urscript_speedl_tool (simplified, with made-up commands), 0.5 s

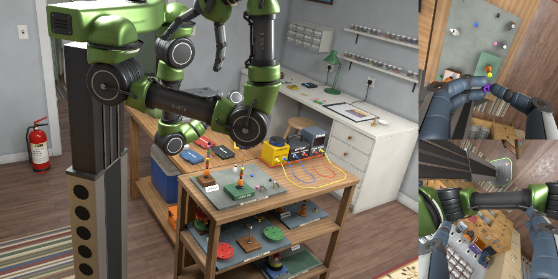R -24 207 925, -36 93 8, 89 37 -26, 126, tips 0 -75 145, 12 74 147, -12 74 147. L 227 774 1528, 10 99 3, 69 -5 -72, 5, tips 0 11 129, 12 -10 130, -12 -11 130. Base. Camera 1884, 4 44 90, 100 -8 0

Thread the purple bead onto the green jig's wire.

right: speedl(in_tool([0.001, 0.000, 0.000, 0.00, 0.00, 0.00]), a=5)
right: rq_move(0)
right: set_thumb([0.000, 0.000, 0.000])
right: set_index([0.000, 0.000, 0.000])
right: set_middle([0.000, 0.000, 0.000])
left: speedl(in_tool([-0.018, 0.009, -0.001, 0.00, 0.00, 0.00]), a=5)
left: rq_move(251)
left: set_thumb([0.000, 0.000, 0.000])
left: set_index([0.000, -0.002, 0.002])
left: set_middle([0.000, 0.000, 0.000])
set_base([0.000, 0.000, 0.000])
